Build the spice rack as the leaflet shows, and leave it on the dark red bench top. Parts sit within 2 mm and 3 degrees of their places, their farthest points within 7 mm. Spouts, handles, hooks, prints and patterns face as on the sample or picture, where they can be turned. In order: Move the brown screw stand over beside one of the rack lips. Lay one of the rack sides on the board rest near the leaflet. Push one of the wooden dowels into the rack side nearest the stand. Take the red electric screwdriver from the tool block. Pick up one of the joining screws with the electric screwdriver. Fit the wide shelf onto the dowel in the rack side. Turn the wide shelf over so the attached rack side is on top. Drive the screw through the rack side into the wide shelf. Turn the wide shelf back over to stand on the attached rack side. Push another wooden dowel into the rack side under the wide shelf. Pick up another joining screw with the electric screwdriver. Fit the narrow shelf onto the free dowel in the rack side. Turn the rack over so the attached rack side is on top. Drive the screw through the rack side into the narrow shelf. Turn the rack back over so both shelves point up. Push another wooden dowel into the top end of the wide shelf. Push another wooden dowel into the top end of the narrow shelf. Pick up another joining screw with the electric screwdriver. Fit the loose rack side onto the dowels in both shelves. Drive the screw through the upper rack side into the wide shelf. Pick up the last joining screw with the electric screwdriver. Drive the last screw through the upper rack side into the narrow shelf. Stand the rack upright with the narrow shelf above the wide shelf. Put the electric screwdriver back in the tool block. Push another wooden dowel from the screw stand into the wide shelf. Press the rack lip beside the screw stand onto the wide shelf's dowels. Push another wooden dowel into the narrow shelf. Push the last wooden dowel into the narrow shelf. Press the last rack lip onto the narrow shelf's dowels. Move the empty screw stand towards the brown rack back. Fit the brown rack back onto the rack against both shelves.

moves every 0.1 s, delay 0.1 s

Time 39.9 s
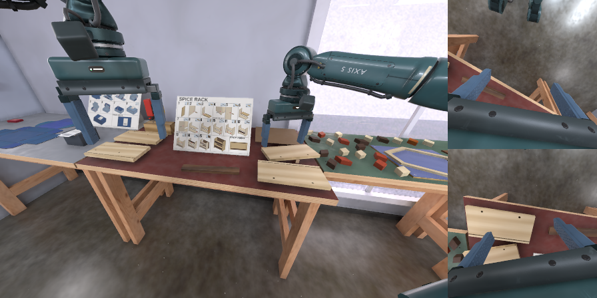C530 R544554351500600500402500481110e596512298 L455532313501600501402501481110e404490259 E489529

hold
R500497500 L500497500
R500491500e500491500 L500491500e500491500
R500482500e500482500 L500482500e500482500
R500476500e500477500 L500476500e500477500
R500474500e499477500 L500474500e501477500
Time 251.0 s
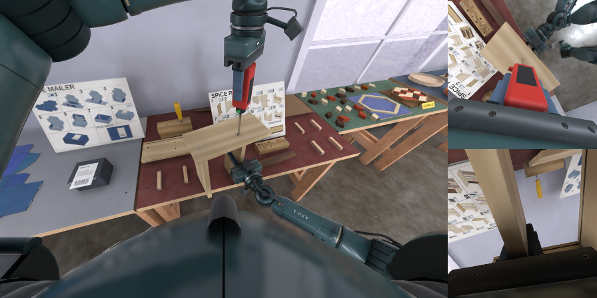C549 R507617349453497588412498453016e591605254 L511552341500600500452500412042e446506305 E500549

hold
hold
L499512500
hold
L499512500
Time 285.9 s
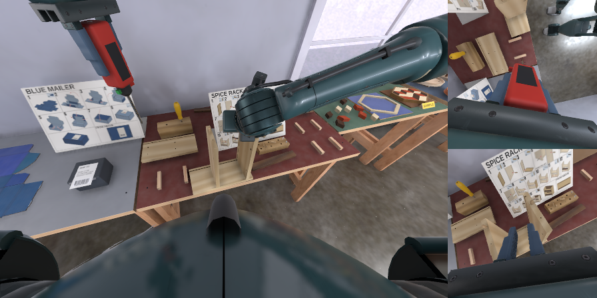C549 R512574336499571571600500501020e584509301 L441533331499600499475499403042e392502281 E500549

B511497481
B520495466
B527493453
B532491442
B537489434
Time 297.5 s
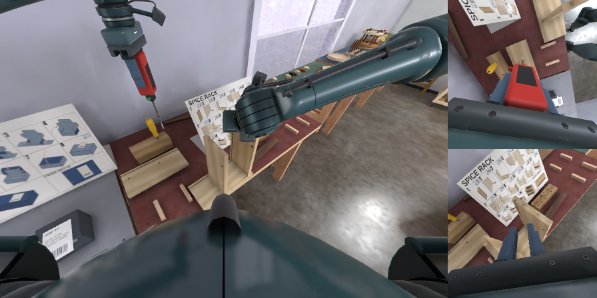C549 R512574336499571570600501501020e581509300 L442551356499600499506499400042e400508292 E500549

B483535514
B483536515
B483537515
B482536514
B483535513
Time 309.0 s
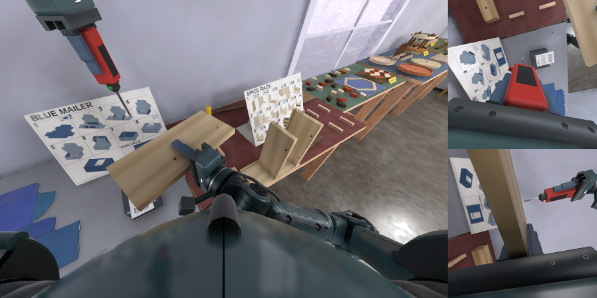C549 R470568311424498565501400499016e578604269 L426538345500600499506499400042e391505283 E500549

B504488491
R502499500 B506483487
B508479484
B509475481
B510471479
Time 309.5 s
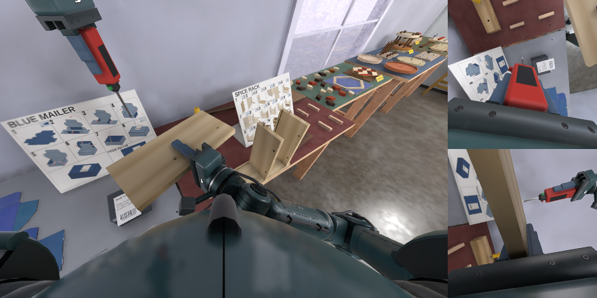C549 R470568311424498565501400499016e576604269 L426538345500600499506499400042e390505281 E500549

B511468476
B512466475
B512464473
B512463472
B513462472
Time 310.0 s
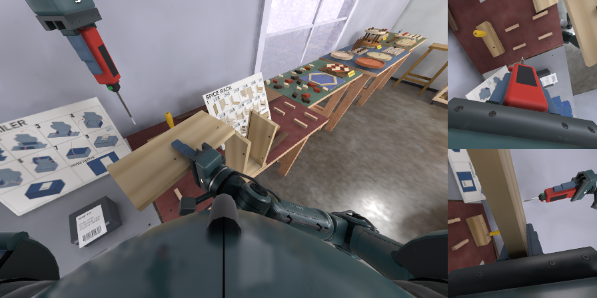C549 R470568311424498565501400499016e578604269 L426538345500600499506499400042e392505283 E500549

B513462472
B512464473
B512466474
B511468476
B510471478
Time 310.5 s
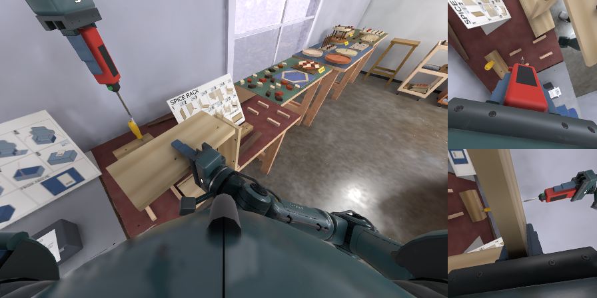C549 R470568311424498565501400499016e578604269 L426538345499600499506499400042e391505283 E500549

B509474481
B508478484
B506482487
B504488490
B503493494
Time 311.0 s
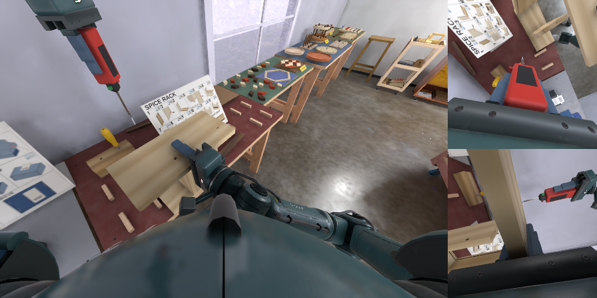C549 R470568311424498565501400499016e577604269 L425538345499600499506499400042e391505282 E500549

hold
hold
hold
hold
hold
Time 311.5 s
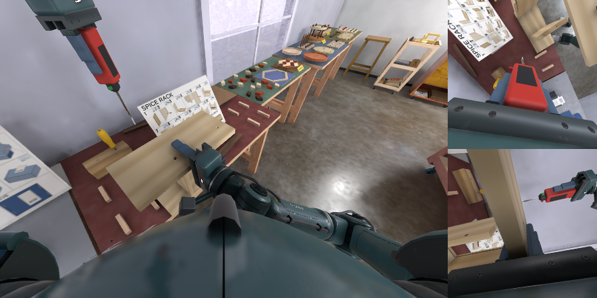C549 R470568311424498565501400499016e578604269 L426538345500600499506499400042e392505283 E500549

hold
hold
R496501507
R491503516
R485506527
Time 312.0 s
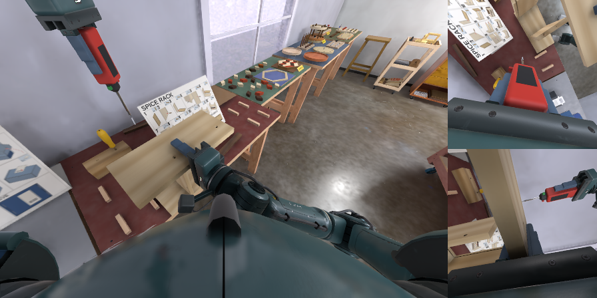C549 R469569313424498565501400499016e577604269 L425538345500600499506499400042e391505283 E500549

R481508535e485494517
R479510539e483492519
R480511537e483493516
R485512528
R491512518
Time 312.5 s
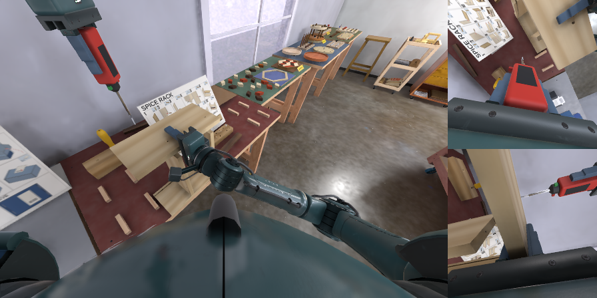C549 R458575333424498565501400499016e568601278 L426538345499600499506499400042e392505283 E500549

R496511508
R499509502
R500504499
hold
hold
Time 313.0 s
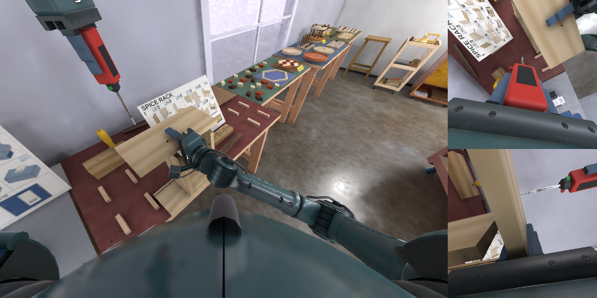C549 R457579335424498565501400499016e567602276 L426538345500600499506499400042e391505283 E500549

R500500500
R500502500
R500504500
R500504499500499500500
R500505499
R500505500500500500500
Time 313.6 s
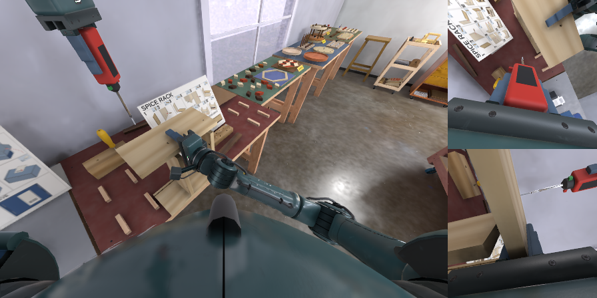C549 R457581335424499565501400499016e567603275 L426538345500600499506499400042e391505283 E500549

R500506500
R500505500
R500507499
R500509500
R500510500
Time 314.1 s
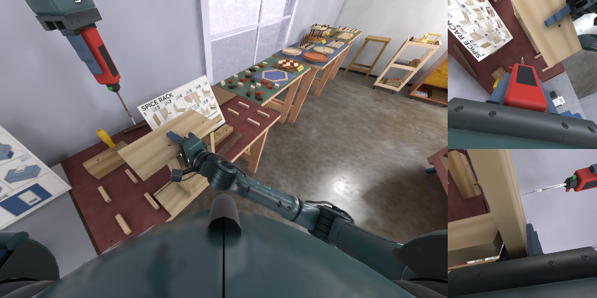C549 R457583335424498565502400498016e566604274 L426538345499600499506499400042e391505283 E500549

R500511500
hold
hold
R500510500
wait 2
R500512500
R500514500
R500516500e502503495
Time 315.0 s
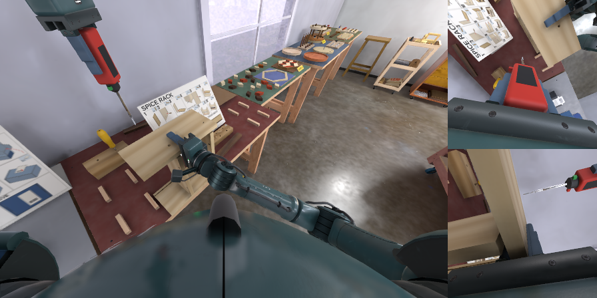C549 R456583335424498565502400498016e566605273 L425538345499600499506499400042e391505283 E500549

R500520500
R500522500
R500524500
R500526500498500500500
R501527500
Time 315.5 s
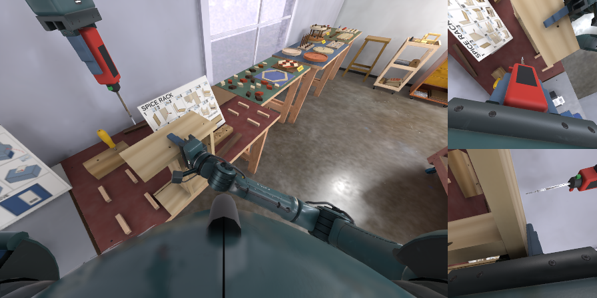C549 R456585336424498565501400498016e566605274 L425537345499600499506499400042e391505283 E500549

hold
R501528500
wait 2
R501524500 L508498504
R500521500499500500500 L519496507
R500514500 L533492510
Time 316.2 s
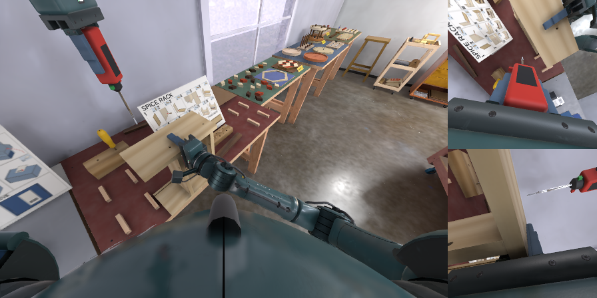C549 R456585336424498565501400498016e566605274 L430537346499600499506499400042e394504285 E500549

R500507499 L543490511
R500503499500500501500 L548489512
R500500499 L551489511e539487518
L551492507e538488515
L552497504e537492513
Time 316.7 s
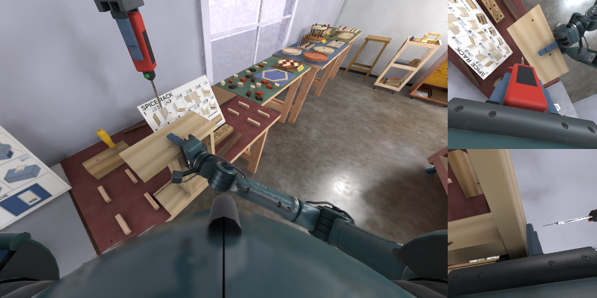C549 R457585335424499565500400499016e566604273 L455532351499600499506499400042e413499294 E500549

L552502501
L550506499
L541509498
L530511498
L515511499
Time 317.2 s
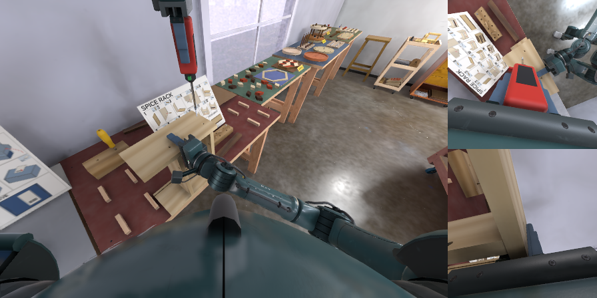C549 R456585335424499565500400499016e566604273 L478535351499600499506499400042e427498299 E500549

L505510499
L500506500
hold
hold
hold
L500501498
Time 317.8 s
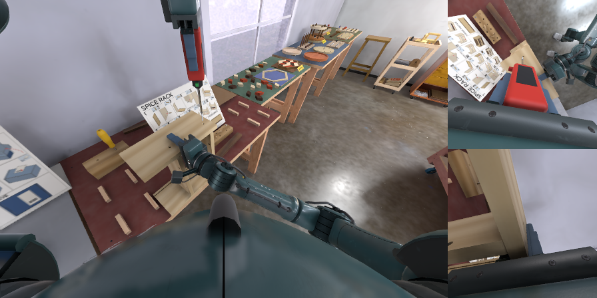C549 R456585335424499565500400499016e566604273 L481538351500600499506499400042e428500300 E500549

L500502498
L500504498
L500505498
L500505498
L500505499e499498499
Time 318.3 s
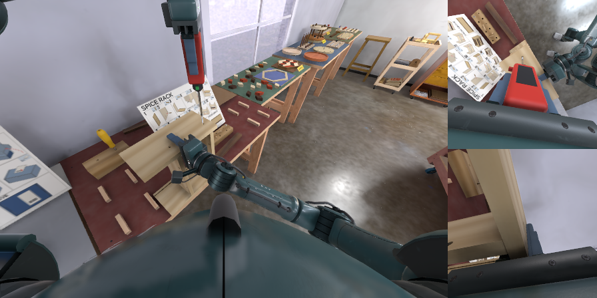C549 R456585335424499565500400499016e566604273 L481540350499600499506499400042e427501300 E500549

L500504500
L500503500
hold
L500501500
hold
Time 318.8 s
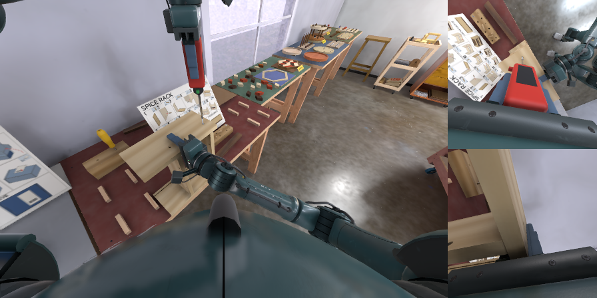C549 R456585335424499565500400499016e566604273 L481542350499600499506499400042e426501300 E500549

hold
L500499499
hold
hold
L500502500
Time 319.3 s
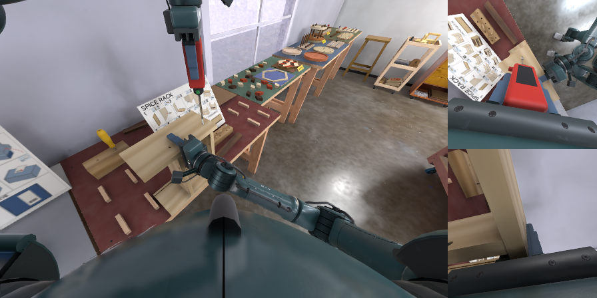C549 R456585335424499565500400499016e566604273 L481543350499600499506499400042e426501300 E500549

L500505500
L499506500
L499506499
L500506499
L500506499
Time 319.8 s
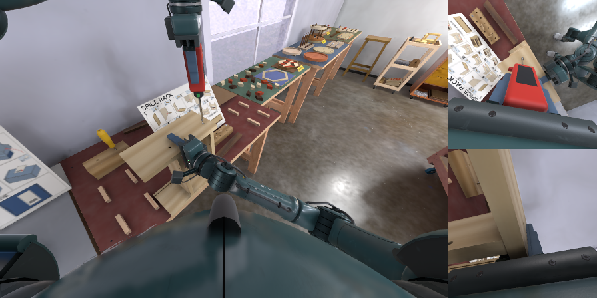C549 R456585335424499565500400499016e566604273 L480546350500600500506500400042e425502301 E500549

L500507500
L500509500
L500511500
L500512500
L500513500499500501500
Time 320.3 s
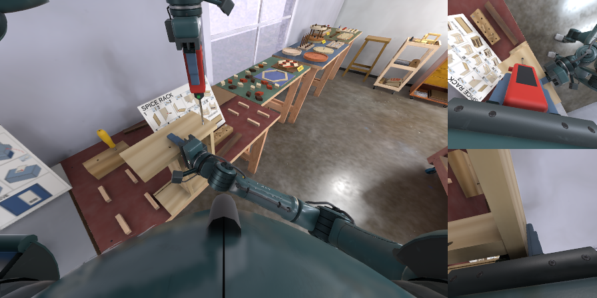C549 R456585335424499565500400499016e566604274 L481546350500600501506501400042e425502301 E500549

hold
hold
L499513501
hold
L500513500
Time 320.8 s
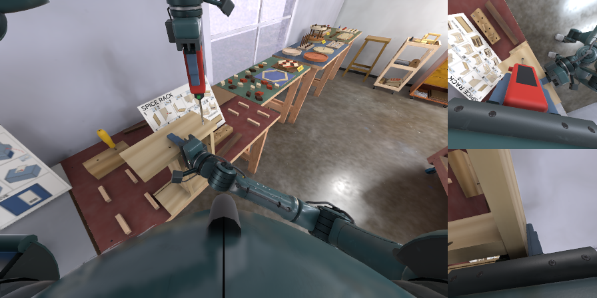C549 R456585335424499565500400499016e566604274 L481546350500600501507501400042e425502301 E500549

L500513500
hold
hold
L499513500
hold
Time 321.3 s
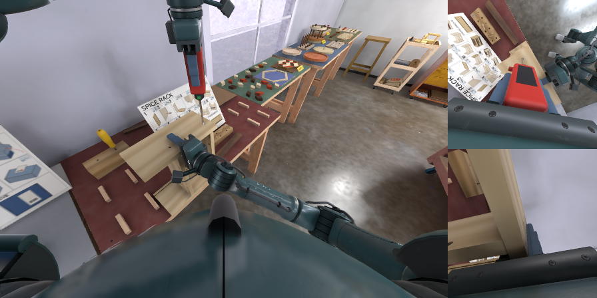C549 R456585335424499565500400499016e566604274 L481547350500600501507501400042e425503301 E500549

L500513501
L500513501
hold
L499513500
L499513500
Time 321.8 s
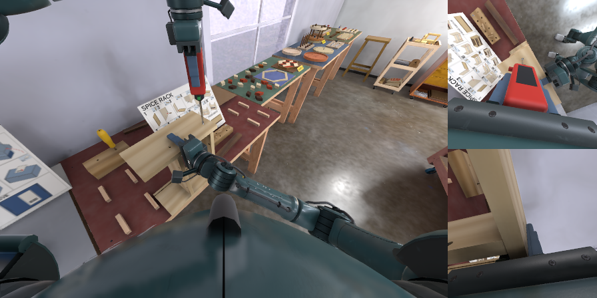C549 R456585335424499565500400499016e566604274 L481547350500600501507501400042e424503301 E500549

L500513500
hold
L500513501
hold
L499513500
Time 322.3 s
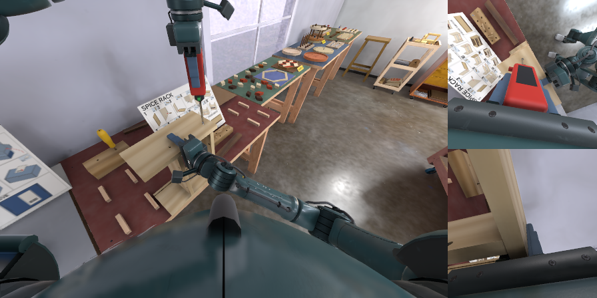C549 R456585335424499565500400499016e566604274 L481548350500600501507501400042e424503301 E500549

L500513500
hold
L500513501
hold
L499513500
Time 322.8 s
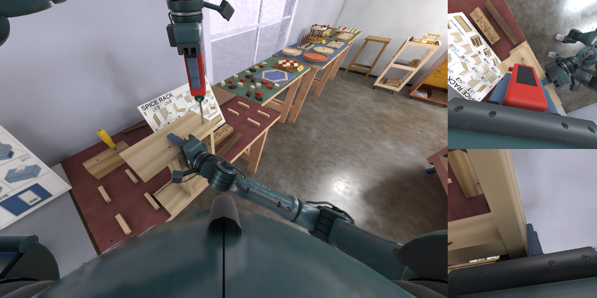C549 R456585335424499565500400499016e566604274 L481548350500600501507501400042e424503301 E500549

L500513500
hold
L500513501
hold
L499513500
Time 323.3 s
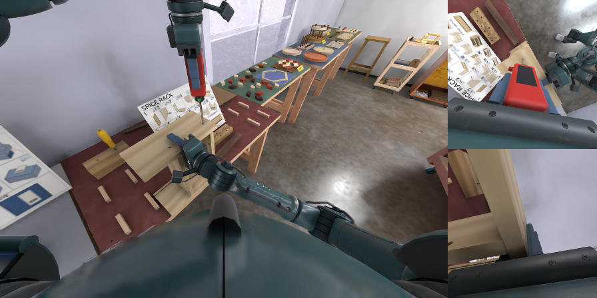C549 R456585335424499565500400499016e566604274 L481549350500600501507501400042e424503301 E500549

hold
L500513500
L500513501
hold
L499513500
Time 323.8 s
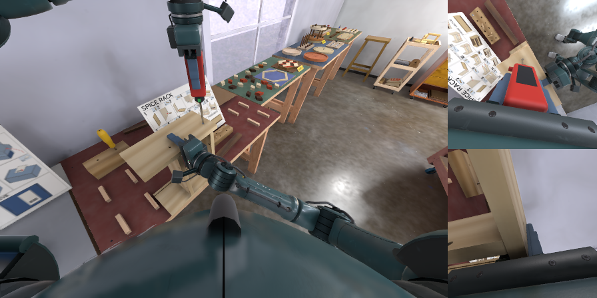C549 R456585335424499565500400499016e566604274 L481549350500600501507501400042e424504302 E500549

hold
hold
L500513501
hold
hold
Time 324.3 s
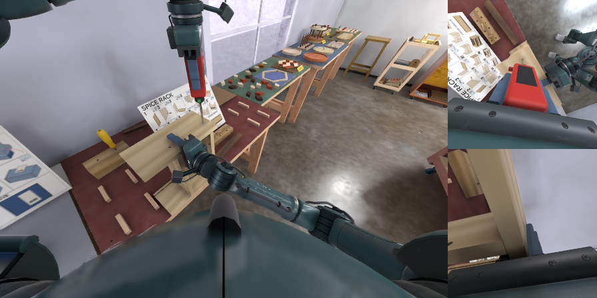C549 R456585335424499565500400499016e566604274 L481549350500600501507501400042e424504302 E500549

hold
L499514500
L499516500
L499518500
L500519501
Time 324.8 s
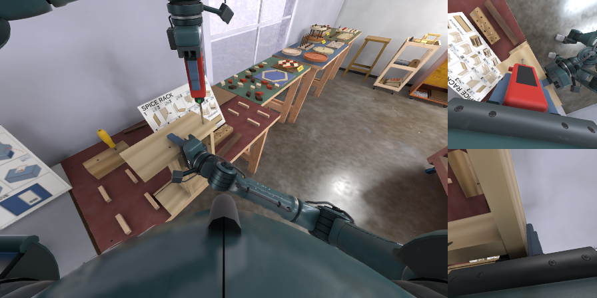C549 R456585336424499565500400499016e566604274 L480550350500600501508501400042e424504302 E500549

L500520501
hold
L499520501
L499520501
hold
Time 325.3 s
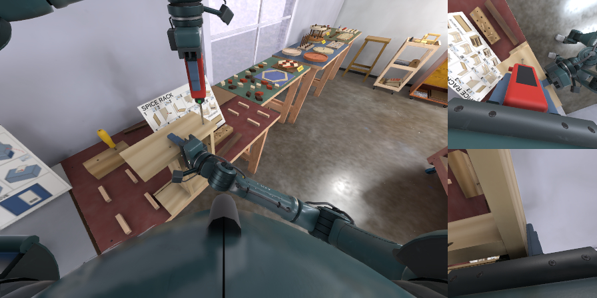C549 R457585336424499565501400500016e566604274 L480550350500600501508501400042e424504302 E500549

L500520500
L500521500
hold
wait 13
L499517501
L499513501
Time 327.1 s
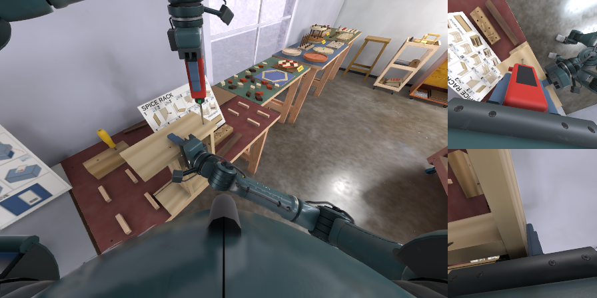C549 R457585336424499565501400500016e566604274 L481550350500600501508501400042e424504302 E500549

L499504501
R500499499501500500500 L501493500
L505481498
R500499499501500500520 L511471496
L521469493
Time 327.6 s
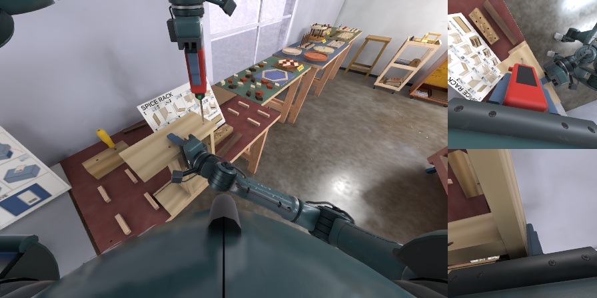C549 R457585335424499565501400500016e567604273 L482545350499600499506500400042e426503301 E500549

L528472492
R502501499 L526479493
R506501496 L518486494
R514501489 L509493497
R522501482e523502487 L503497499e504496498
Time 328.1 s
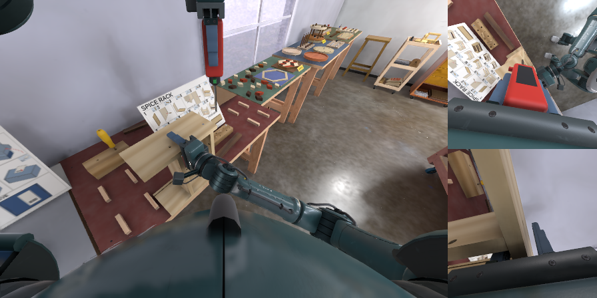C549 R459585332424499565501400499036e569605271 L494533346499600500506500400042e438498300 E500549

R528500477e529502483
R531499475e532501480
R532492479e533496485
R534482485e534489493
R535472492e535481503
